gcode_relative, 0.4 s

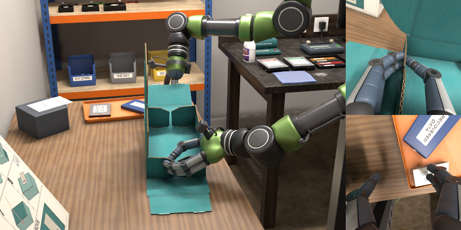R 423 -291 54, 18 -4 -98, 0 -100 4, 100, tips 0 -59 146, 12 57 147, -12 58 147. L 450 112 46, 90 -7 -42, 4 -97 24, 0, tips 0 9 144, 12 -5 146, -12 -6 147. Base. Camera 513 1135 596, -6 -92 -38, -100 8 -2

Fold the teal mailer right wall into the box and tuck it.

T1 G91 G1 X11.8 Y31.1 Z-1.6 A0.1 B-4.6 C-0.1 S99.9
T2 G91 G1 X-0.5 Y-6.6 Z0.4 A8.5 B-0.1 C0.4 S0.0
